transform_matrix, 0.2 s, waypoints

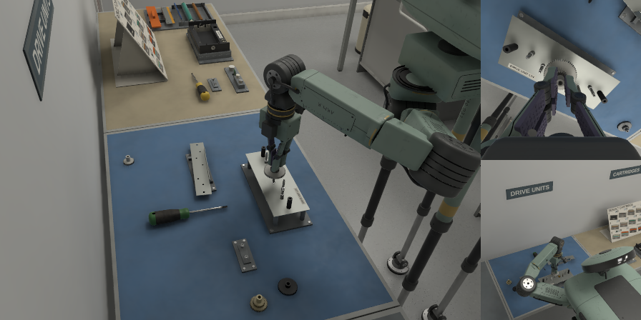R 588 6 129, 0 0 -100, 50 -87 0, 9. Base. Camera 908 737 814, -22 -72 -66, -96 28 2
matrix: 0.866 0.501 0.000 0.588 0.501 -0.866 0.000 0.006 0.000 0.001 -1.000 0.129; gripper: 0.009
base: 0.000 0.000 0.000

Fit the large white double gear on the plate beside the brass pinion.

matrix: 0.866 0.501 0.001 0.588 0.501 -0.866 0.001 0.006 0.001 -0.001 -1.000 0.115; gripper: 0.007
